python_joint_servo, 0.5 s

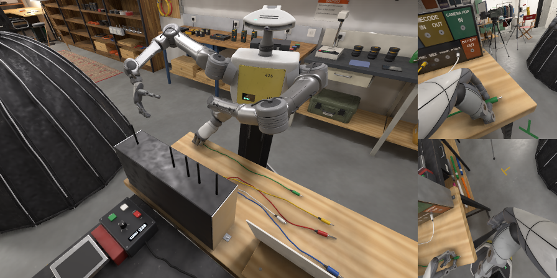R joints 88 138 -118 105 -42 63 -146, 304 -531 1021, 4 88 -47, 48 -43 -77, 104, tips 9 -10 133, 25 112 135, 7 113 135, -11 113 131. L joints 95 2 -89 111 -142 73 -48, 327 -261 864, -13 -39 -91, -95 32 0, 1, tips 18 -38 122, 19 -62 124, 7 -47 80, -11 -43 71. Torso joints 682. Base. Camera 1075 111 1576, -71 -29 -64, -36 93 -3
right.servo_j([1.532, 2.400, -2.053, 1.832, -0.734, 1.102, -2.546])
right.gripper.move(0.104)
right.move_thumb(0.009, -0.010, 0.133)
right.move_index(0.025, 0.112, 0.135)
right.move_middle(0.007, 0.113, 0.135)
right.move_ring(-0.011, 0.113, 0.131)
left.servo_j([1.657, 0.035, -1.560, 1.943, -2.473, 1.266, -0.844])
left.gripper.move(0.001)
left.move_thumb(0.018, -0.038, 0.122)
left.move_index(0.019, -0.062, 0.124)
left.move_middle(0.007, -0.047, 0.080)
left.move_ring(-0.011, -0.043, 0.071)
torso.move(0.682)
base.move(0.000, 0.000, 0.000)

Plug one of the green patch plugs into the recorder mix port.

left.servo_j([1.687, 0.055, -1.525, 1.959, -2.431, 1.273, -0.858])
left.gripper.move(0.000)
left.move_thumb(0.019, -0.054, 0.115)
left.move_index(0.022, -0.047, 0.115)
left.move_middle(0.007, -0.047, 0.074)
left.move_ring(-0.011, -0.043, 0.066)
